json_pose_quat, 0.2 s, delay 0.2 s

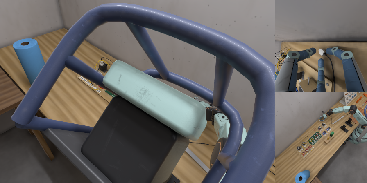R 667 359 893, 46 66 -60, -34 -49 -80, 32, tips 0 -24 146, 20 12 146, -20 12 146. Base. Camera -99 135 1679, 56 47 -69, 67 -74 4
{"arm": {"position": [0.667, 0.359, 0.893], "rotation": [0.428, -0.853, 0.266, -0.135], "gripper": 0.032, "thumb": [0.000, -0.024, 0.146], "index": [0.020, 0.012, 0.146], "middle": [-0.020, 0.012, 0.146]}, "base": [0.000, 0.000, 0.000]}

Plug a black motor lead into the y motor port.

{"arm": {"position": [0.670, 0.367, 0.889], "middle": [-0.021, 0.012, 0.146]}}
